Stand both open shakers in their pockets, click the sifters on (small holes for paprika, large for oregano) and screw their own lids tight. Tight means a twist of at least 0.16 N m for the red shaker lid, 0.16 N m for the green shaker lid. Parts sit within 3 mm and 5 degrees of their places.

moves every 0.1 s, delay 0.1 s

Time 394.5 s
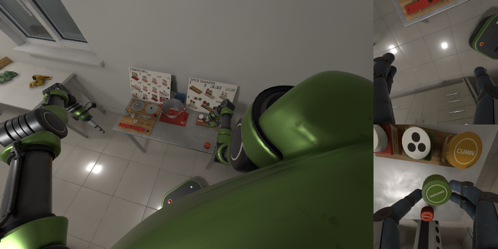C560 R551720381506600500600494506041t500471645i512529646m488530647e546654295 L358667345498600503578504437126t500575645i512426647m488426647e392580288

R495485523500484500500
R497493512499493500500
hold
hold
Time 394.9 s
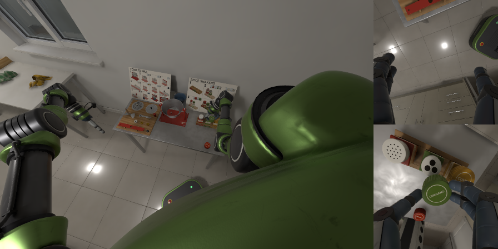C560 R550714389505600501597494525041t500471645i512529646m488530646e548649308 L358667345498600503578504437126t500575645i512426647m488426647e392579288

hold
R494499509500500496500t500512497i500490498m500490498
R488500519500500491500t500513497m500489498
R485503523499500489500i500489498
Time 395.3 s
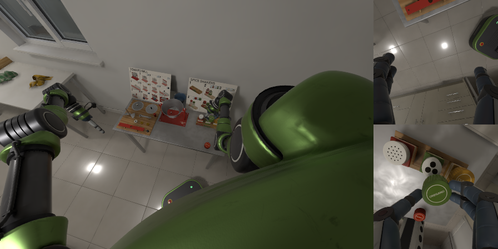C560 R548714393510600501596490525041t500471645i512529646m488529647e546648311 L358667345497600503578504437126t500575645i512426647m488426647e392579288

R487507518499500490500
R492506510500500493500
hold
hold
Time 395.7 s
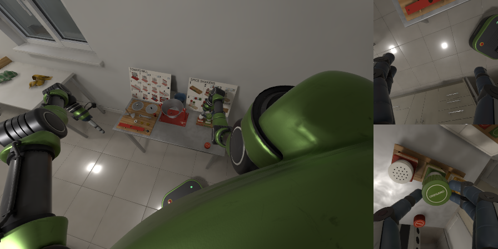C560 R545717397519598499595481525041t500471645i512529647m488529647e545645316 L358667345498600502578503437126t500575645i512426647m488426647e393579287

hold
hold
hold
R500502500
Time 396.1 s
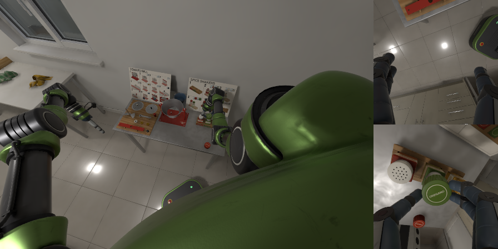C560 R545717398520598500595481525041t500471645i512529647m488529647e544645316 L358667345497600503578504437126t500575645i512426647m488426647e392579288

R500504500
R501503499500500501500
R502501498
R503500498500500502500
